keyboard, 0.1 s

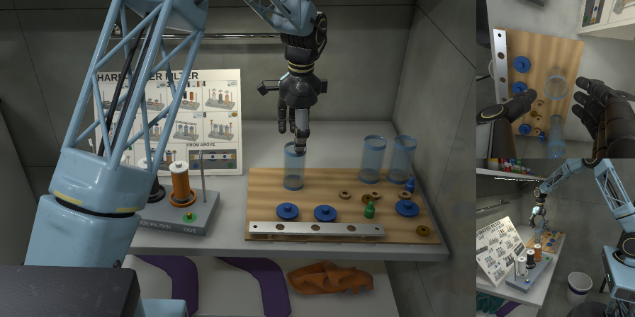R 132 609 955, -1 100 1, -4 -1 100, 70, tips 0 -48 176, 30 45 178, 0 46 178, -30 45 178. Base. Camera 780, -2 58 82, 100 3 0

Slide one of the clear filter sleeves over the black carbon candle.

> f7
